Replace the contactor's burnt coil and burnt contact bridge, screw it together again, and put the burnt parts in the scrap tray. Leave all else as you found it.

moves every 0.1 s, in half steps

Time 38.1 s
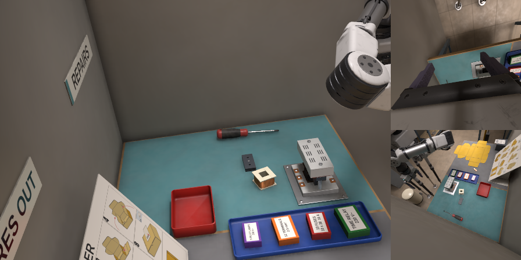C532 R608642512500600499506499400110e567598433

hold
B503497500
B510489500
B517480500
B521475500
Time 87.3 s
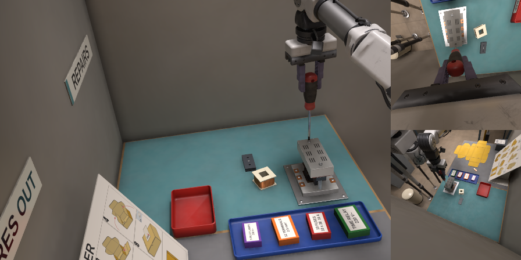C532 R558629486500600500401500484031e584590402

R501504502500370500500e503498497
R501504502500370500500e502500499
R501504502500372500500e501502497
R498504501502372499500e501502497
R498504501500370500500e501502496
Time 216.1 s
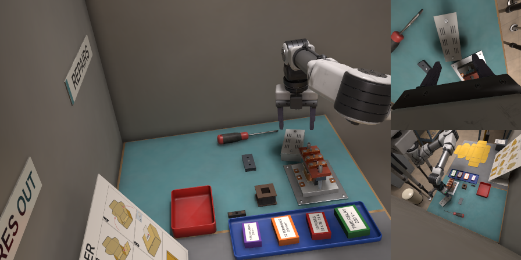C532 R553672509500600499597500476074e565599420

R491560539
R496550514503504501500
R500526500
hold
hold
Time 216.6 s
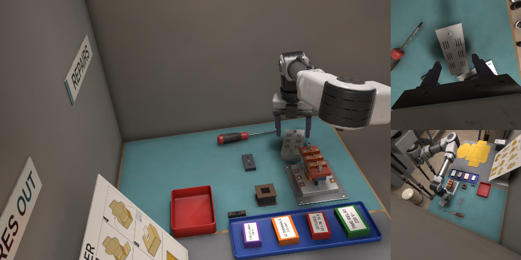C532 R552682513500600500596500471074e561605425

R500500500
R500504500
R500518500
R500532500e495510504
R500538500e494512506
R500536500
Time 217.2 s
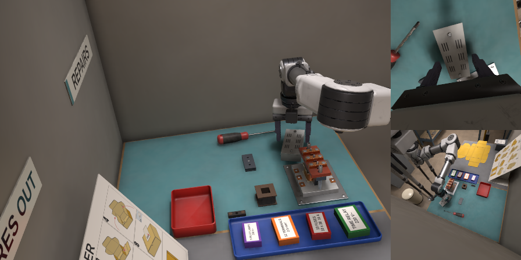C532 R552686513500600500596500471074e560607426

R500532500
R500526500
R500514500
R500506500
hold
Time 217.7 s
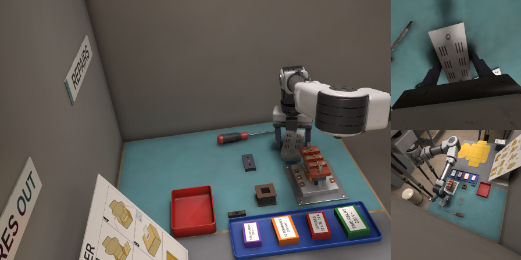C532 R552692513500600500596500471074e559610426

R500500500500500500479
hold
hold
hold
hold
hold
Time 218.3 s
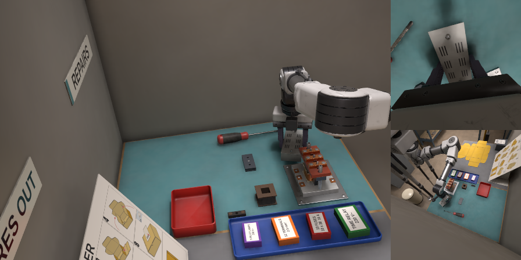C532 R552692513500600500596500471058e559610426

hold
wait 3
R500472500
R500440500
R500406500e518450492
R501388496e524442490
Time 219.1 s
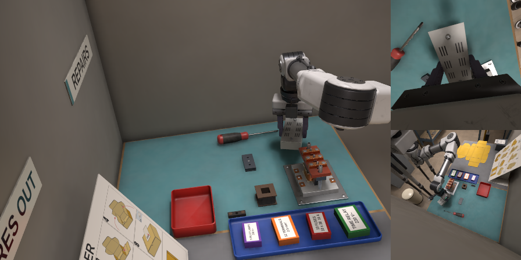C532 R552679513500600500596500471058e561605425

R503382478500494500500e534442474
R508394453499488498500e535472453
R511432419499480498500e542504421
R515472392499474498500
R517500379500470500500
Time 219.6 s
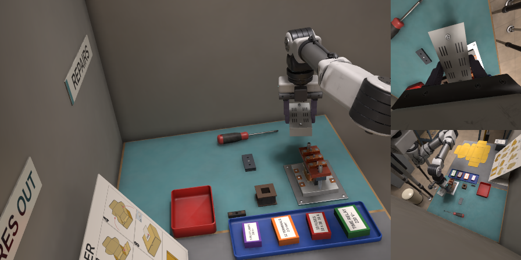C532 R555660495500600500599500486058e572599410

R520512380500472500500
R518514393498474501500
R515514411497478499500
R509516438499484498500e553506456
R505518465500492500500
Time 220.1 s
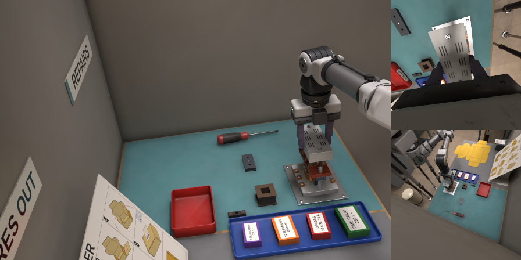C532 R559664473500600500600500505058e590603389

R501512485
R501506496
hold
hold
R500508500
